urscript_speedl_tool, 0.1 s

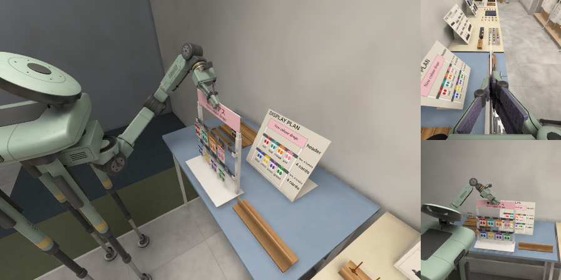R 3 334 695, 37 65 -67, -87 -1 -49, 2. Base. Camera 747, -4 60 80, 100 7 0

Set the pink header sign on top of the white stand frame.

speedl(in_tool([-0.006, 0.010, 0.001, 0.00, 0.00, 0.00]), a=5)
rq_move(255)
set_base([0.000, 0.000, 0.00])
